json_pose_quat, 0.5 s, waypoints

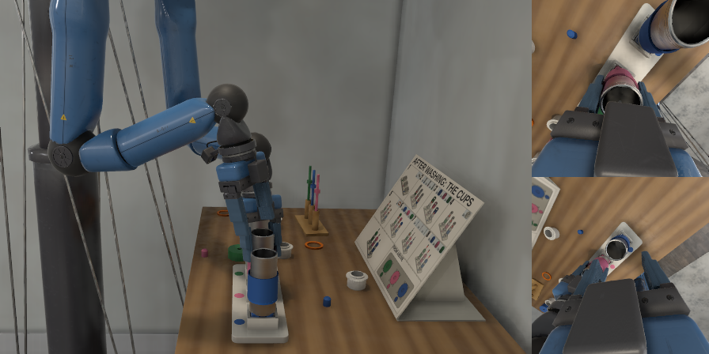R 382 -216 233, 25 0 -97, -38 -92 -10, 73. L 379 -97 116, 15 -19 -97, -78 -62 0, 58. Base. Camera 558 -1164 586, -16 95 -27, 98 17 3
{"right": {"position": [0.382, -0.216, 0.233], "rotation": [0.025, -0.971, 0.201, -0.124], "gripper": 0.073}, "left": {"position": [0.379, -0.097, 0.116], "rotation": [0.053, 0.894, -0.430, 0.111], "gripper": 0.058}, "base": [0.000, 0.000, 0.000]}

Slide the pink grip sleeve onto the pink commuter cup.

{"left": {"position": [0.379, -0.097, 0.113], "rotation": [0.053, 0.894, -0.430, 0.115], "gripper": 0.075}}
